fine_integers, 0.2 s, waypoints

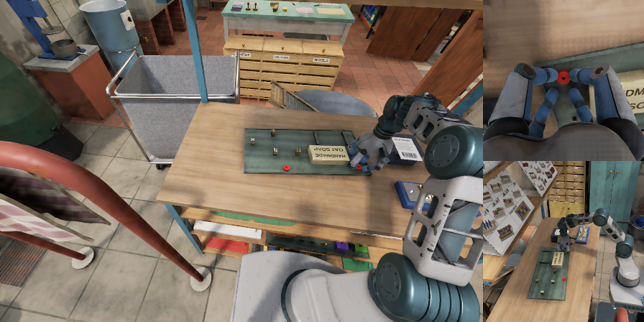R 550 -216 29, 0 0 -100, 75 66 0, 34, tips 0 -26 157, 26 0 157, 0 26 157, -26 0 158. Base. Camera 14 174 651, 60 9 -79, 15 -99 0
54969,-21553,2911,-13005,-28549,-12,3362,0,-2633,15723,2630,0,15730,0,2629,15733,-2648,0,15760,0,0,0

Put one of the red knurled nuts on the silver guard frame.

55049,-21567,2934,-13018,-28560,-38,3342,0,-2614,15702,2646,0,15734,0,2639,15729,-2659,0,15735,0,-2,-2
